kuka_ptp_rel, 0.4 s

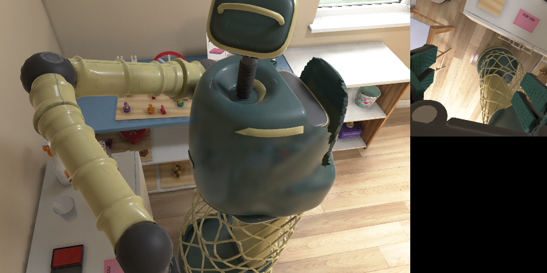R joints 116 -12 96 99 115 86 -69, 381 380 515, 0 0 -100, 0 -100 0, 112. Torso joints 750. Base. Camera 359 575 1230, -22 -61 -76, -95 30 3

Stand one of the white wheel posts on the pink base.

PTP_REL {A1 0.04, A2 -0.04, A3 0.00, A4 0.04, A5 -0.01, A6 -0.01, A7 0.08}
SET_base({forward 0.0, left 0.0, turn_left -5.31})
